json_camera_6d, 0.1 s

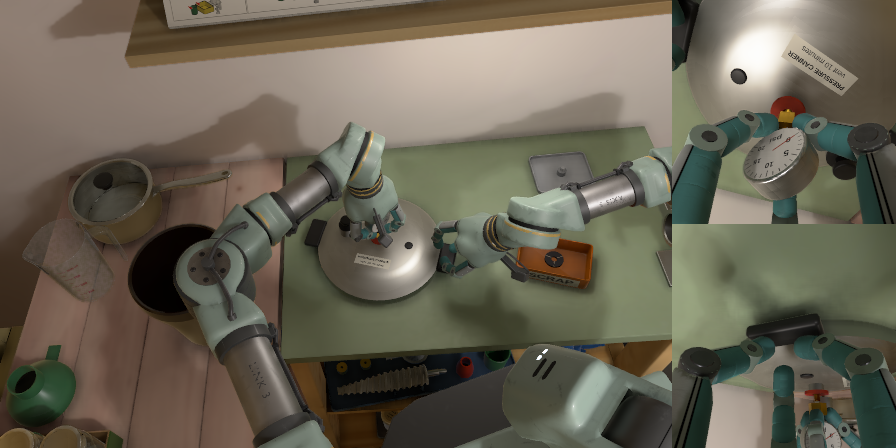R 204 49 1071, -36 22 91, -87 26 -41, 19, tips 0 -17 147, 16 9 147, -15 8 146. L 77 4 1069, 20 45 87, -68 70 -21, 15, tips 0 17 146, 13 -6 146, -14 -7 146. Base. Camera 962, -10 -57 -82
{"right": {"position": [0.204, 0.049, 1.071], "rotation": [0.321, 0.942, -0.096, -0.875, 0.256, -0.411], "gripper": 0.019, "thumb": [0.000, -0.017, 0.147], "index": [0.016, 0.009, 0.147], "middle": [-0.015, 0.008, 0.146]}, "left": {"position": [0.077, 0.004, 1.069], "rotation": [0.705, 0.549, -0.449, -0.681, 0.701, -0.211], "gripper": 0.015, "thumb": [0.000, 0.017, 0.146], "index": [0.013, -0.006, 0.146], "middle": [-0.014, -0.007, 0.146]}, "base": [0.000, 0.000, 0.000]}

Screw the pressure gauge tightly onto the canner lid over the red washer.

{"right": {"position": [0.205, 0.051, 1.075], "rotation": [0.320, 0.942, -0.104, -0.876, 0.252, -0.411], "gripper": 0.024, "thumb": [0.000, -0.024, 0.149], "index": [0.017, 0.010, 0.148], "middle": [-0.015, 0.009, 0.147]}, "left": {"position": [0.078, 0.008, 1.075], "rotation": [0.705, 0.549, -0.449, -0.681, 0.702, -0.211], "gripper": 0.000, "thumb": [0.000, -0.001, 0.136], "index": [0.001, 0.008, 0.137], "middle": [-0.004, 0.003, 0.140]}, "base": [0.000, 0.000, 0.000]}
